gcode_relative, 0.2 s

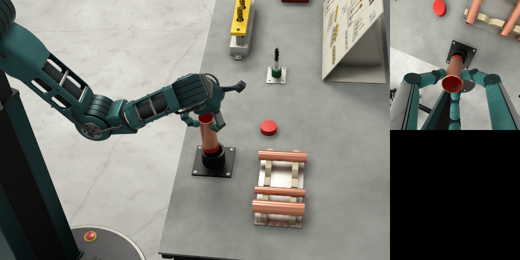R 453 261 183, -12 19 -97, 18 -96 -21, 36, tips 0 -29 151, 20 11 151, -24 14 151. Base. Camera 1096 -691 1308, -41 57 -71, 86 51 -8

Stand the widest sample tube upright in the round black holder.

G91 G1 X2.3 Y0.9 Z-6.3 A-0.4 B-0.2 C0.0 S21.1
M100 (index) -0.9 0.1 0.0
